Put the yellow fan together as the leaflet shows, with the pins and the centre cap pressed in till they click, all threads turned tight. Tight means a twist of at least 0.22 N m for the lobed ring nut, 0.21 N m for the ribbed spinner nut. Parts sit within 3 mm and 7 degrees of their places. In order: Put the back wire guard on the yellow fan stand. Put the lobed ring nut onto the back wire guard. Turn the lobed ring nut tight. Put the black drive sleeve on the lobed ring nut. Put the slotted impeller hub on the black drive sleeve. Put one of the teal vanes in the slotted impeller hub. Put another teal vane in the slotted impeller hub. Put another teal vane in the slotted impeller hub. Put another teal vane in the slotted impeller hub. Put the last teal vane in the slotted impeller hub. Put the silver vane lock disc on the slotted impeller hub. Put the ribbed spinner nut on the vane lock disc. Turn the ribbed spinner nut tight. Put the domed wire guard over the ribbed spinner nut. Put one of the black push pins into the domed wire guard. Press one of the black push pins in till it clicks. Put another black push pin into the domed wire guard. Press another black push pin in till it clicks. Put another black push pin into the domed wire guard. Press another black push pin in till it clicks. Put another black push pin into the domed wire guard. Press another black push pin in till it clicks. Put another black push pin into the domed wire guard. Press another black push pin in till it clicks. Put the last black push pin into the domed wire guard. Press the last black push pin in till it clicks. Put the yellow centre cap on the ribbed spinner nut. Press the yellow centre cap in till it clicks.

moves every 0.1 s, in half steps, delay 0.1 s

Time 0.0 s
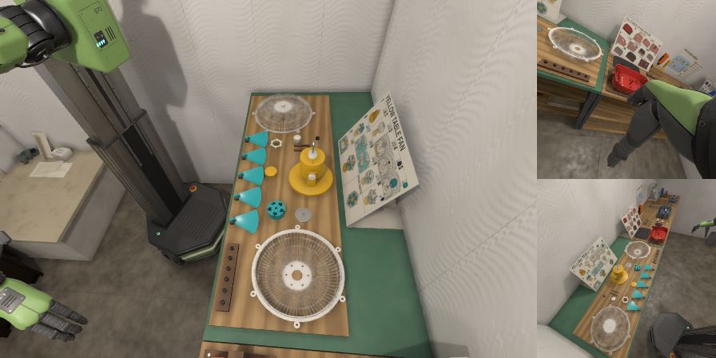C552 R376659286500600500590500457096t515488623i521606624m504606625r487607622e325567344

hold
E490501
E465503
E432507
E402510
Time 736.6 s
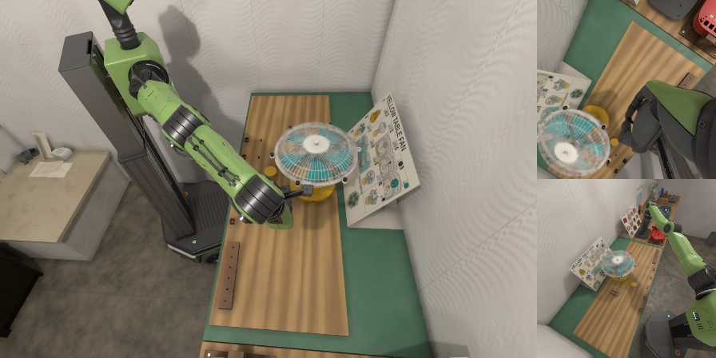C552 R504646348517545588505588453002t518534606i518557609m507545564r490542558e444609372

B500500479
R504498504
R504498504
hold
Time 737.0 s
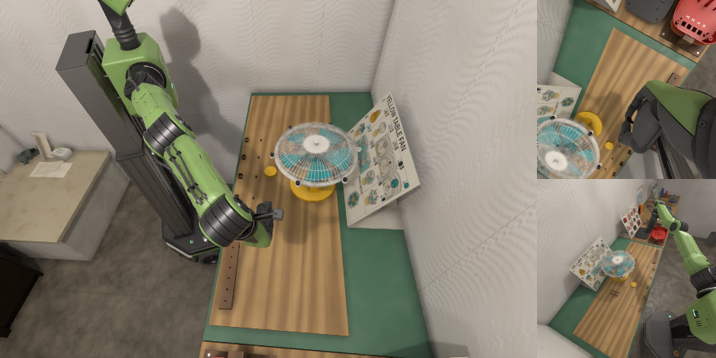C552 R492646337524545586501588453002t518534606i518557609m507545564r490542558e437608367

hold
hold
hold
R504504496494500502500
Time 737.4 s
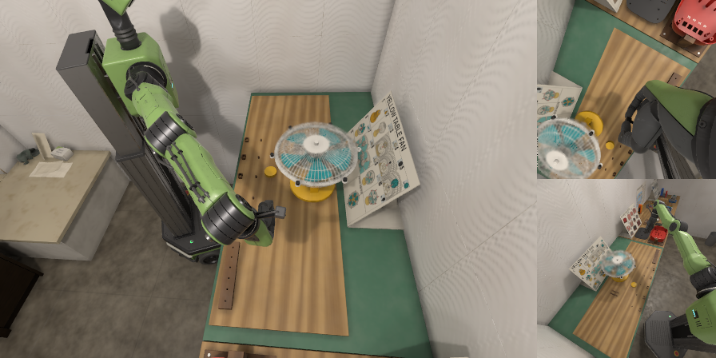C552 R493646337524545586502588453002t518534606i518557609m507545564r490542558e438608367

R509510491488500505500
R517518485480502507500
R521526479473502510500
R525530476469500512500
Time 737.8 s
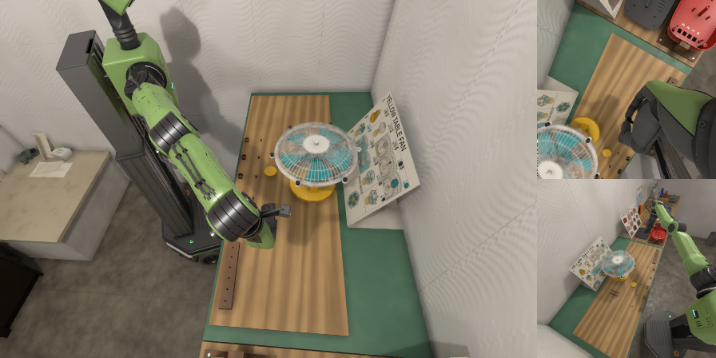C552 R495649335523553582499584446002t518534606i518557609m507545564r490542558e440610369

R527532476467498512500
R529532476465498510500i501496497
R528532474465498510500
R527532476467496510500
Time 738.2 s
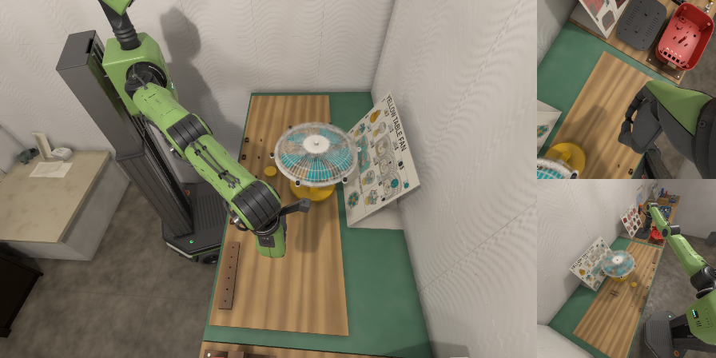C552 R499655330518570569493571430002t518534606i518557609m507545564r490542558e447615372

R527532476466494508500
R527532476466492508500
R527532478466492508500
R527534478466490506500
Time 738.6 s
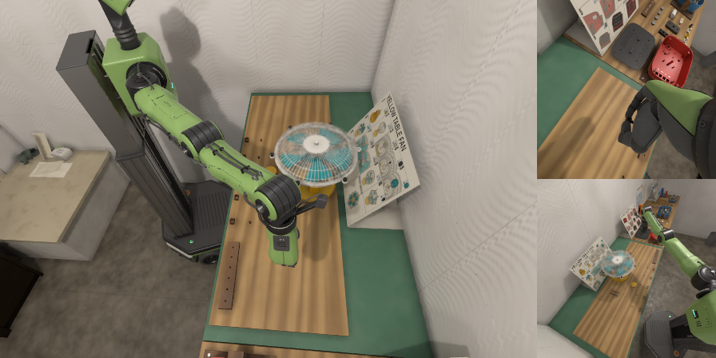C552 R506664324509588547492547412002t518534606i519557608m507545564r490542558e452623375

R527534478466488506500
R525532480466486506500
R525532480466486506500
R523532481468486504500
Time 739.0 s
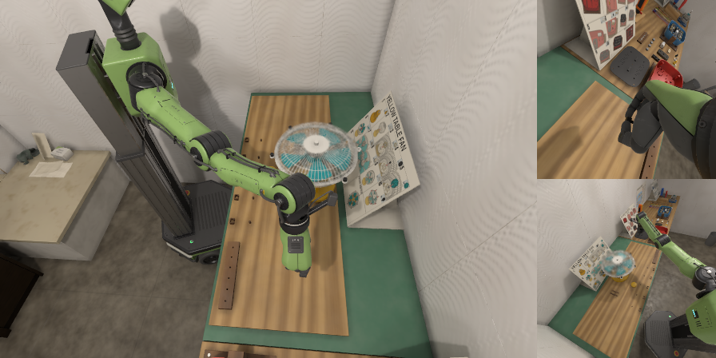C552 R511672318502597524499524403002t518534606i519557608m507545564r490542558e454633378

R523532483470484504500
R521532483470482504500
R521532483470480502500
R519530485470480502500
